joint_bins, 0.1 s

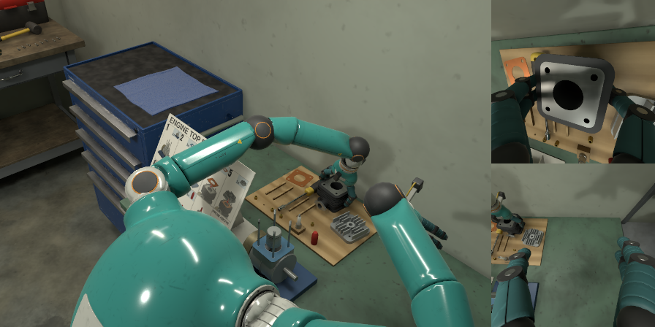R joints 32 123 30 131 -83 67 -30, 463 -252 306, 70 6 -72, 8 -100 0, 126, tips 0 -75 146, 12 74 147, -12 74 147. L joints 133 24 -124 48 -63 75 -51, 676 100 58, 15 30 -94, -5 -95 -31, 92, tips 0 55 146, 12 -54 147, -12 -54 147. Torso joints 381. Base. Camera -290 -567 1017, 52 61 -60, 76 -65 0

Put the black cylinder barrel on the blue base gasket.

128 128 128 128 128 128 128 255 128 128 128 128 128 128 128 128 128 129 129 128 129 128 129 128 155 128 128 128 128 128 128 128 128 128 128 128 128 128
